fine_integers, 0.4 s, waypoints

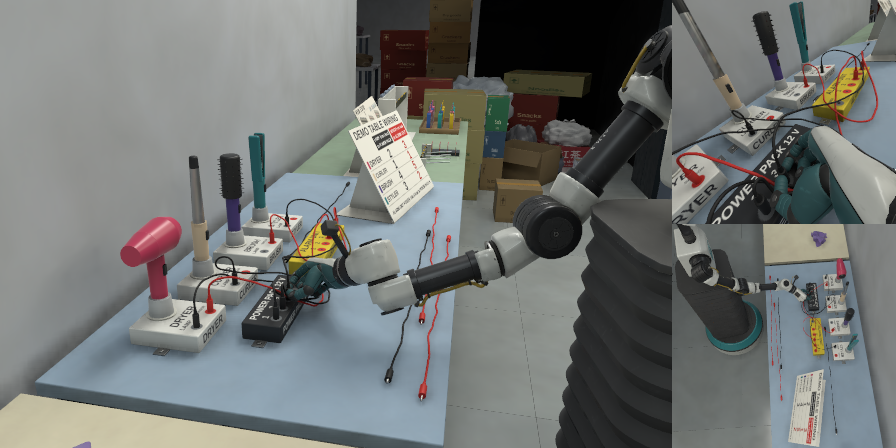R 672 -238 844, 76 15 -63, 19 -98 -1, 1, tips 19 35 107, 18 57 109, 7 44 66, -10 42 58, -22 41 52. Base. Camera 525 799 1379, 4 -94 -34, -100 -4 0
67223,-23822,84426,-27422,-2549,-13094,75,1948,3461,10656,1834,5696,10920,681,4375,6558,-993,4178,5790,-2190,4072,5176,0,0,0

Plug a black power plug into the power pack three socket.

66197,-24084,85337,-27488,-2555,-12981,1252,1711,2757,10685,1700,6533,10717,607,4423,7265,-1001,4046,6441,-2122,3948,5843,-32,-7,-3
